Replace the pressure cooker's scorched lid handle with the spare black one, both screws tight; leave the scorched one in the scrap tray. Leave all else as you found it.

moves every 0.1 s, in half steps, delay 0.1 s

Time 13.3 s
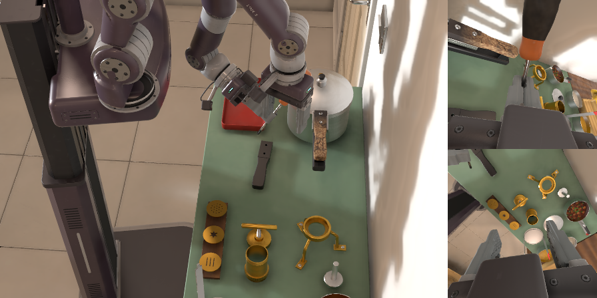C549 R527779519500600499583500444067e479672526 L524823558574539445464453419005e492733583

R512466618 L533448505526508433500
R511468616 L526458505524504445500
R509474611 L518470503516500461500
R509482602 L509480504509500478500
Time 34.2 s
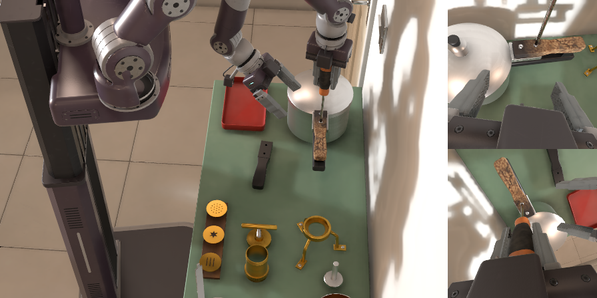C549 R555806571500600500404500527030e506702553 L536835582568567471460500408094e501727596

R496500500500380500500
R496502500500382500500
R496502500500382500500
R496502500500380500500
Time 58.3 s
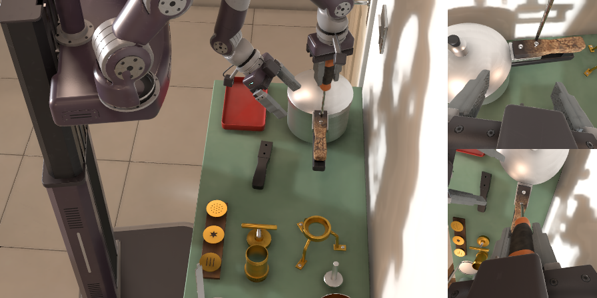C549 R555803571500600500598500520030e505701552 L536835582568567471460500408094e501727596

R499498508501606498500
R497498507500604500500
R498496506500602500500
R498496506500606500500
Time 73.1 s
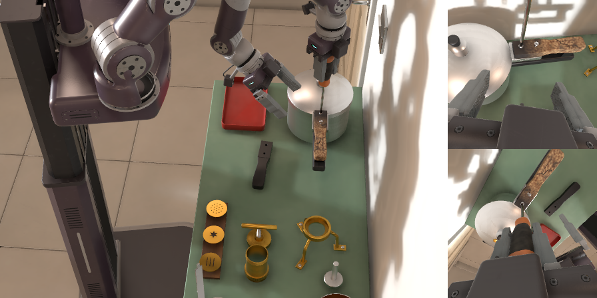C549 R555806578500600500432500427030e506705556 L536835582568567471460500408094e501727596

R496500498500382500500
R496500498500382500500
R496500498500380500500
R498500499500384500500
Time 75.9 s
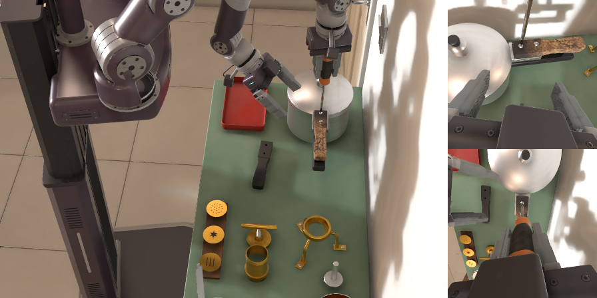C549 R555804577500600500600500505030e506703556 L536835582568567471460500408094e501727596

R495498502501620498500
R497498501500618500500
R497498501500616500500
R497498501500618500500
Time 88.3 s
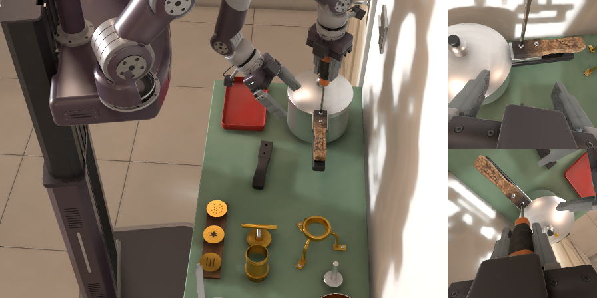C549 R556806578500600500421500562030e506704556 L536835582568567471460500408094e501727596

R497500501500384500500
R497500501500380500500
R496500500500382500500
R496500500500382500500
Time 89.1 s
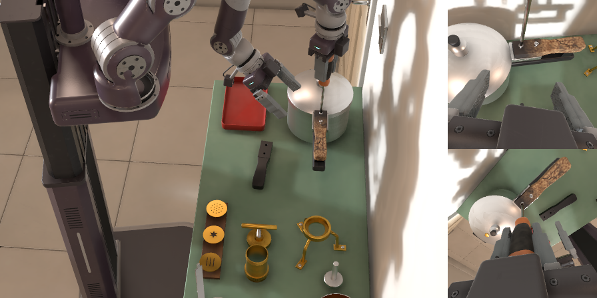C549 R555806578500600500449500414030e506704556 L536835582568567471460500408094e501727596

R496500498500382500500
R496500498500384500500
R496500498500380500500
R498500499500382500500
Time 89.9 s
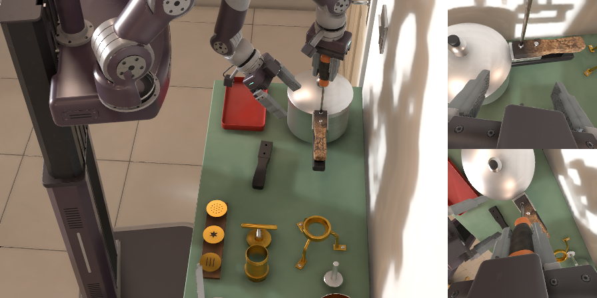C549 R555806577500600500593500464030e506704556 L536835582568567471460500408094e501727596

R498502499500382500500
R500502500500380500500
R500502500500380500500
R500502500500390500500
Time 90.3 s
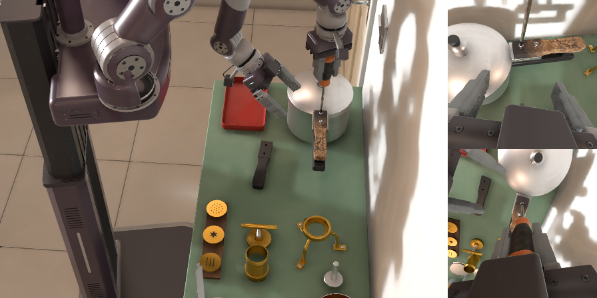C549 R555806577500600500588500548030e506704556 L536835582568567471460500408094e501727596

R498502499500430500500
R498502499501474498500
hold
R498502499500500500500
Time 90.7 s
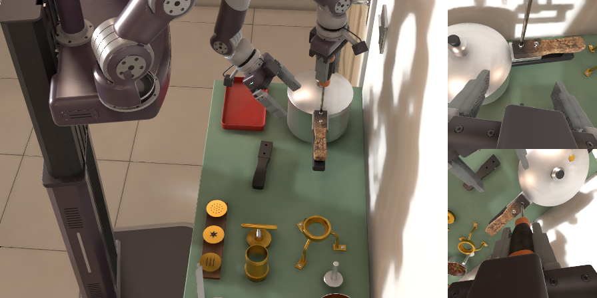C549 R555806577500600500560500580030e506704556 L536835582568567471460500408094e501727596

hold
hold
R496494500
R496486500501508498500
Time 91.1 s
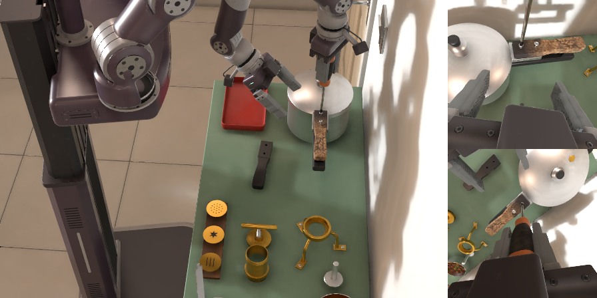C549 R555806577500600500560500580030e506704556 L536835582568567471460500408094e501727596

R496486500500548500500
R496492498500594500500
R496496500500616500500
R496496500500618500500
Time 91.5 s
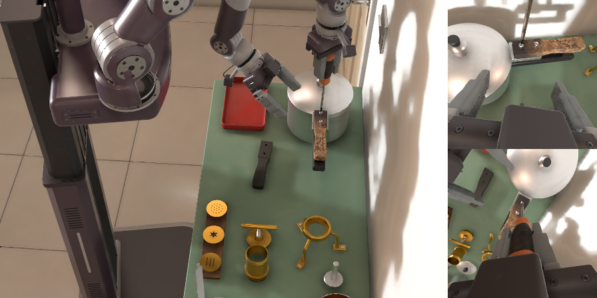C549 R555804577500600500589500545030e505703556 L536835582568567471460500408094e501727596

R497498501500618500500
R497498501500618500500
R497498503500618500500
R495498502500618500500
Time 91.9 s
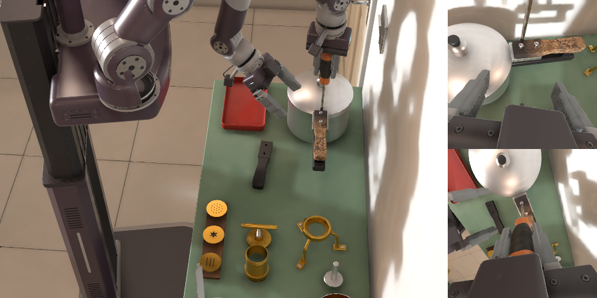C549 R555804577500600500592500461030e505702556 L536835582568567471460500408094e501727596

R495498502500618500500
R497498503500618500500
R499498502500620500500
R499498502500620500500
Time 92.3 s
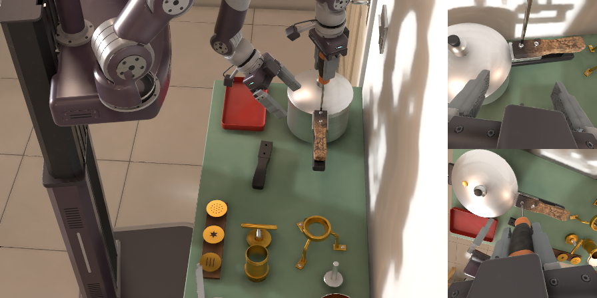C549 R554804578500600500530500405030e505703556 L536835582568567471460500408094e501727596

R499498502501618498500
R499498502501618498500
R497498501500618500500
R498496499500618500500
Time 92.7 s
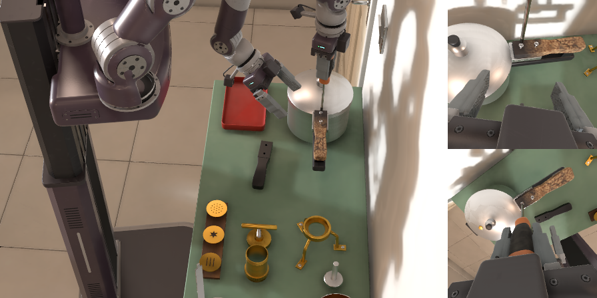C549 R555804578500600500447500415030e505703556 L536835582568567471460500408094e501727596

R500496500501618498500
R500498500501616498500
R498498499500620500500
R498498499500618500500
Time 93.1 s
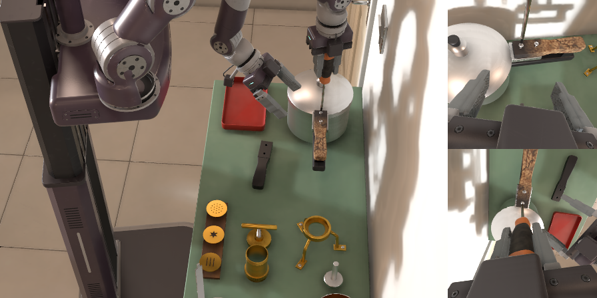C549 R555804578500600500401500486030e505703556 L536835582568567471460500408094e501727596

R500498500500618500500
R501500498500610500500
R498504499501572498500
R498510499499520497500
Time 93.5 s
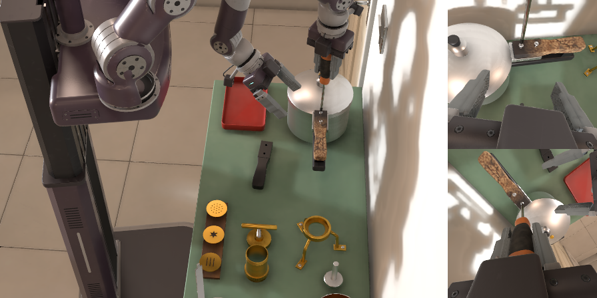C549 R556804578500600500421499562030e506704556 L536835582568567471460500408094e501727596

R496508500498456499500
R497502503500408500500
R497500501500386500500
R496500500500380500500
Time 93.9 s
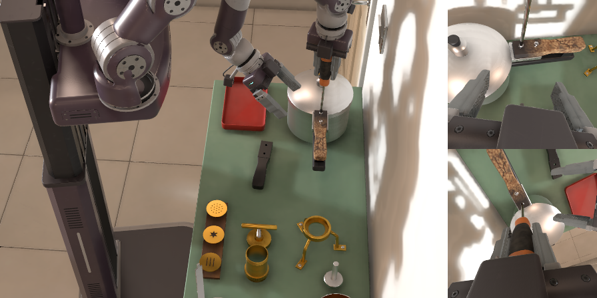C549 R555806578500600500404500527030e506704556 L536835582568567471460500408094e501727596

R496500500500382500500
R496500500500382500500
R496500500500382500500
R496500500500382500500
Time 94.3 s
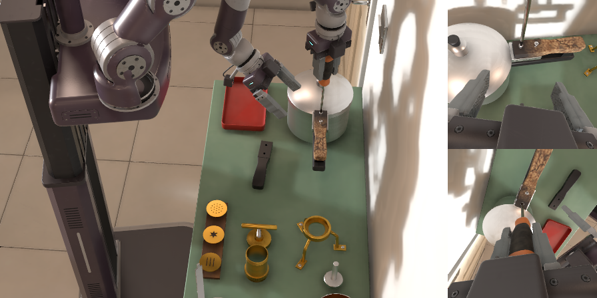C549 R555805578500600500417500444030e506704556 L536835582568567471460500408094e501727596

R496500498500380500500
R496500498500382500500
R496500498500382500500
R498500499500382500500
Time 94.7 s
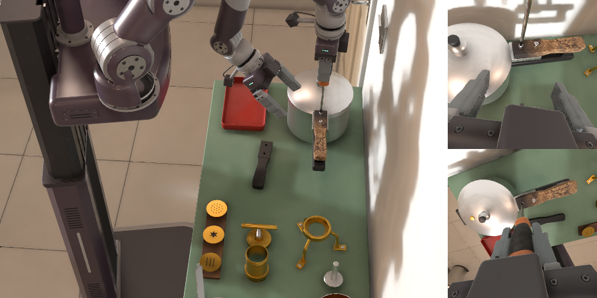C549 R555805578500600500490500401030e506704556 L536835582568567471460500408094e501727596

R498500499500382500500
R498500499500382500500
R498500499500382500500
R498502499500382500500
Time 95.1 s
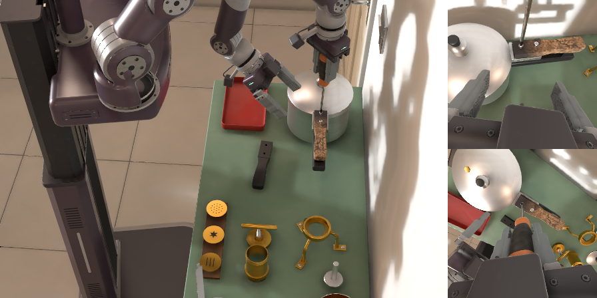C549 R555805577500600500569500428030e506704556 L536835581568567471460500408094e501727596

R498502499500380500500
R498502499500382500500
R498502499500382500500
R498502499500382500500
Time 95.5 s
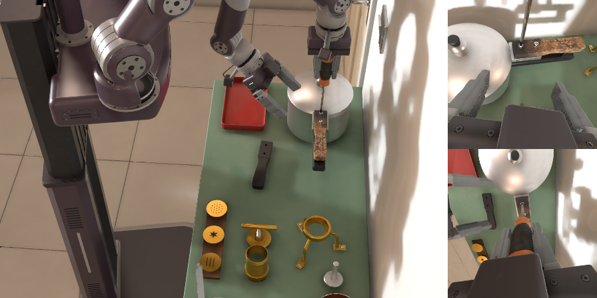C549 R555805577500600500600500506030e506704556 L536835582568567471460500408094e501727596

R500502500500380500500
R500502500500390500500
R498502499501432498500
R498502499501474498500
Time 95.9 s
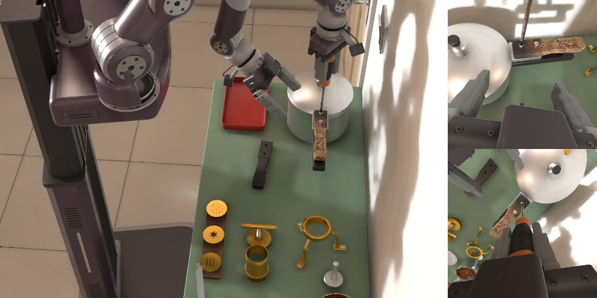C549 R555805577500600500564500577030e506704556 L536835582568567471460500408094e501727596

hold
R498502499500500500500
hold
hold
R497492501
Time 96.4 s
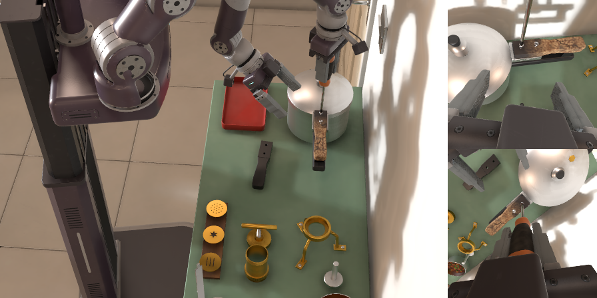C549 R555805577500600500560500580030e506704556 L536835582568567471460500408094e501727596

R497480501
R498460499
R494446493500502500500
R482444466500508500500
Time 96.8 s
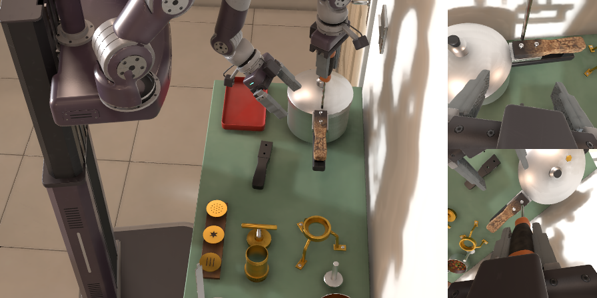C549 R555800577500600500560500580030e505701555 L536835582568567471460500408094e501727596

R469452435500514500500
R459464408499518502500
R455476396499522502500 L499498497502502501494
R452484393499526502500 L505498493509508504500
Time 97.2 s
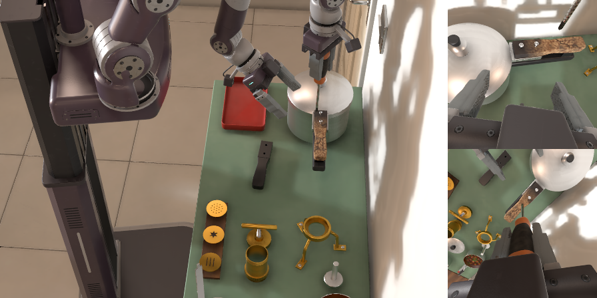C549 R549791562501600501568499573030e498691548 L536835582568567471460500408093e501727596

R454486393499526502500 L511500489522518509487
R452484393497528501500 L521500481535532515500
R452484394497530501500 L525500476546544520486
R452484394497532501500 L529498473549552523500
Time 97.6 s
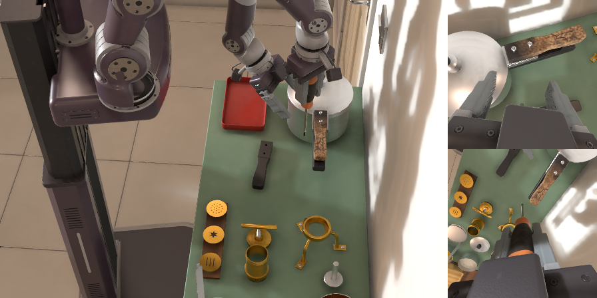C549 R540789540501600501581499559030e491683536 L539836578558577473444513418062e501723596

R453484395499534502500e477472453 L530496471547554527486e501480498
R457484403499532502500 L530496471544556530500
R461488414497530501500 L526496474539558530486
R469492435497524501500 L525496476535560530500
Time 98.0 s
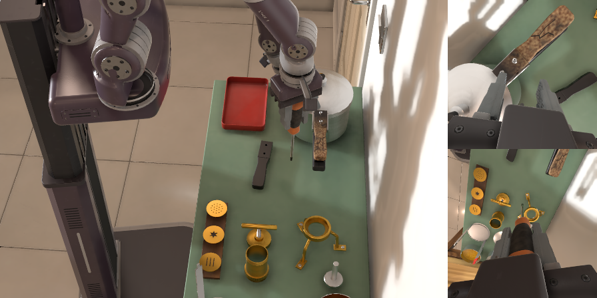C549 R531786519501600501592499538030e485677526 L546836572533593484414523454034e501718594

R481492457497516501500 L526494474530560532492
R489494480497508501500 L522494479523554532500
L517496486518544525497
L510496491510530517500
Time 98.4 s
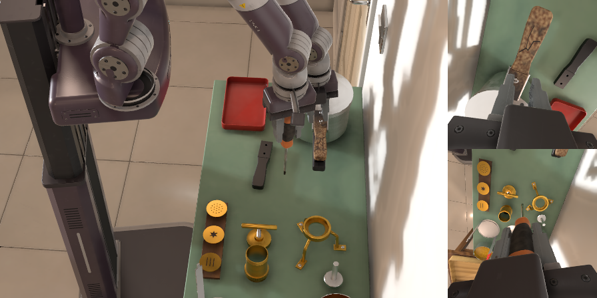C549 R528785511500600500596500529030e482676521 L552835567507600496400507497022e505725591

L504496495506518511500
L499498497502510505500
hold
L497498501
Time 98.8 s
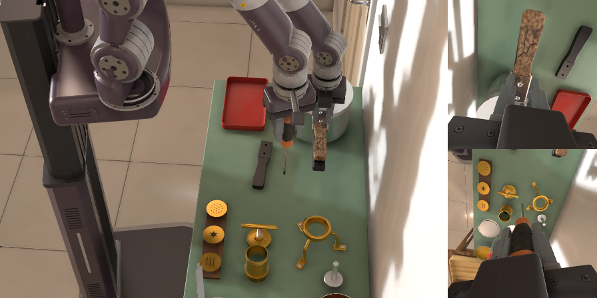C549 R528785511500600500596500529030e482676522 L554835566500600500400500510022e507731589

hold
hold
hold
L497498503
R498498504
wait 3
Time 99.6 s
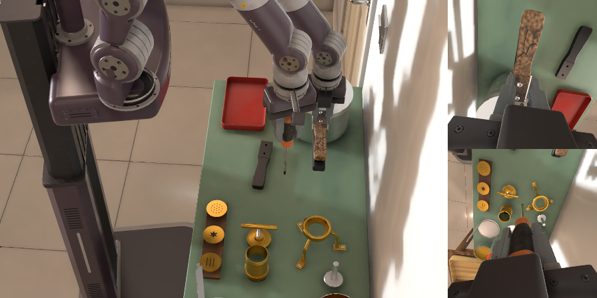C549 R528785511500600500596500529030e482676522 L554835566500600500400500509022e507731589

L501514509500498500500
L504528517
L503530514500498500500
L499520506
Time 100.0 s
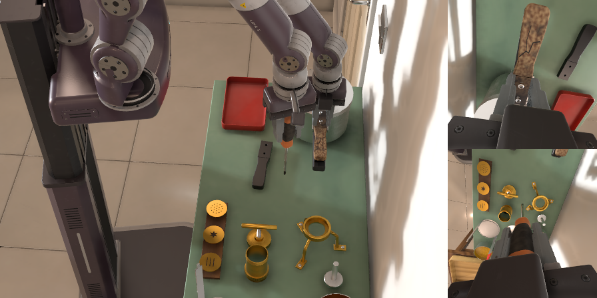C549 R528785511500600500596500529030e482676522 L555839568499600500400499508022e508734590

L497512503
hold
hold
L497498501500500500478
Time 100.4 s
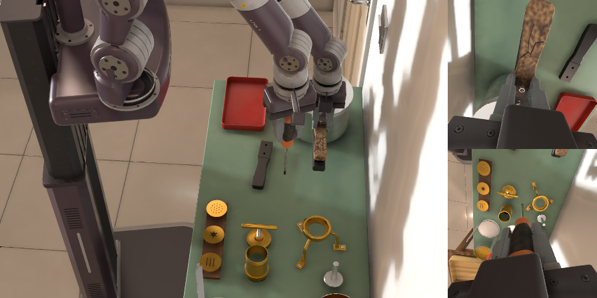C549 R528785511500600500596500529030e482676522 L555841568500600500400499508022e508737590

hold
hold
L498498504
L498496504
L498490504
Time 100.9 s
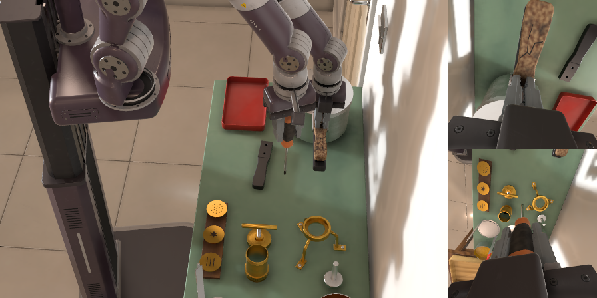C549 R528785511500600500596500529030e482676522 L555841568499600500400499508008e508737590

L498486504
L497488501
L497494501
hold
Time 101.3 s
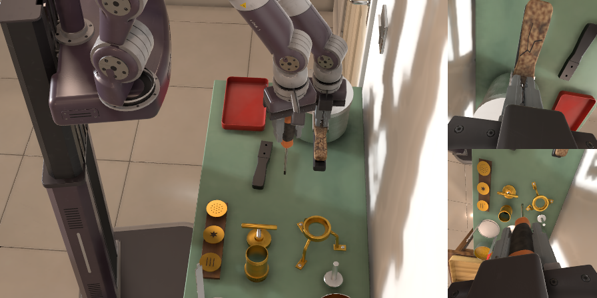C549 R528785511500600500596500529030e482676522 L555840568499600500400499508008e508735590

hold
L497476501
L490458502
L464458504500502500500
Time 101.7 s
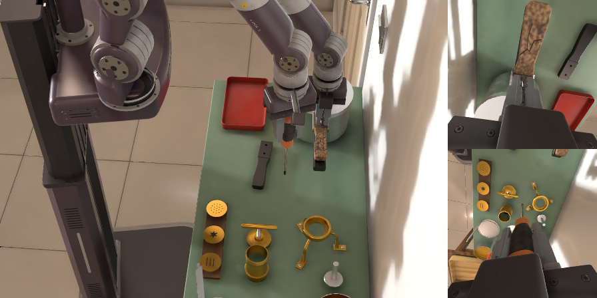C549 R528785511500600500596500529030e482676522 L555837568500600500400500508008e508734590

L430474507500506500500
L402496510500508500500
L387518510500510500500
L389544511502510501500
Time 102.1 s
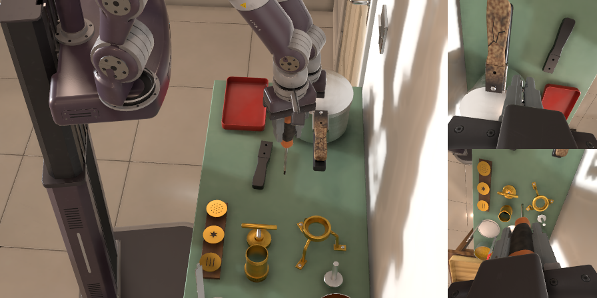C549 R528785511500600500596500529030e482676522 L539833569501600500401501513008e503720589

L404564511501510503500
L433590508499508502500
L459604504500506500500
Re500502500 L477598503e514584482
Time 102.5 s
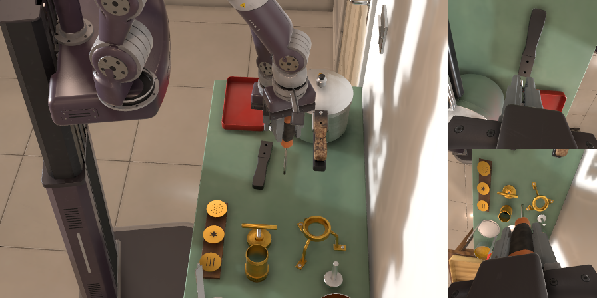C549 R528785511500600500596500529030e482676522 L522849571499600501402499519008e500724585

L486582503
L492558503
L497536503
L499516502
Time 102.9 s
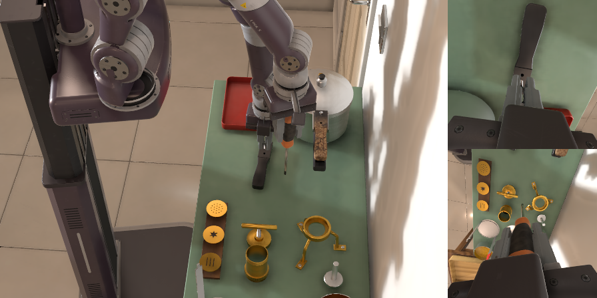C549 R528785511500600500596500529030e482677522 L520865571500600501402499520008e501740582

hold
hold
hold
L496504505
L495508507
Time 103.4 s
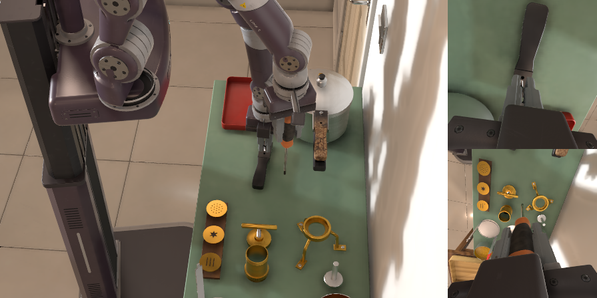C549 R528785511500600500596500529030e482677522 L520866571500600501402500520008e501742582

L497510503
L496510498
L497508497
L499506497
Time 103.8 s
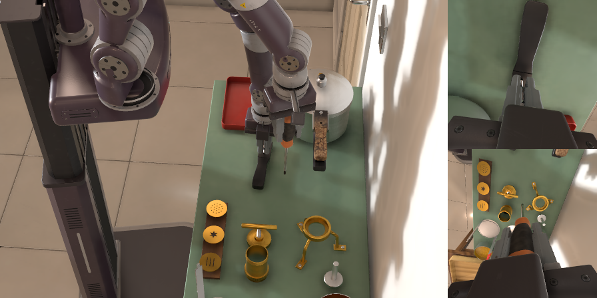C549 R528785511500600500596500529030e482677522 L519869571500600501402500520008e501744582

L498506499
L497506501
hold
hold
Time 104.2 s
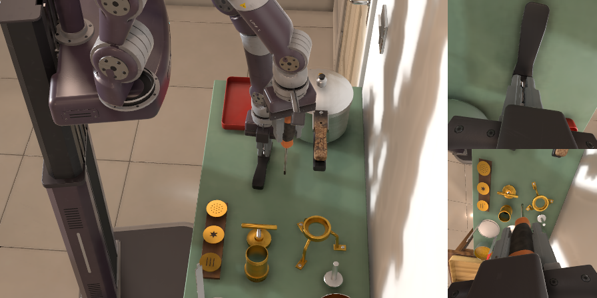C549 R528785511500600500596500529030e482677522 L519870571500600501402500520008e501746582

hold
L498504504
L498510504
L499512502
L497508501
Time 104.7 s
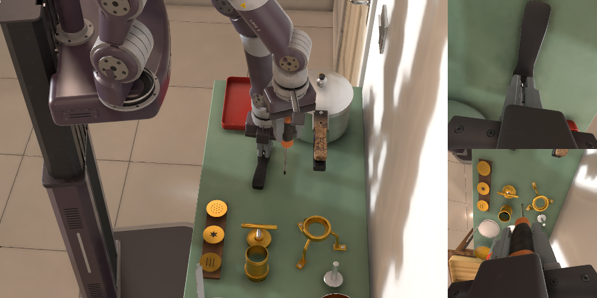C549 R528785511500600500596500529030e482677522 L519872571500600501402500520008e501747582

hold
L497500501498500499514
hold
L498498504500500500500
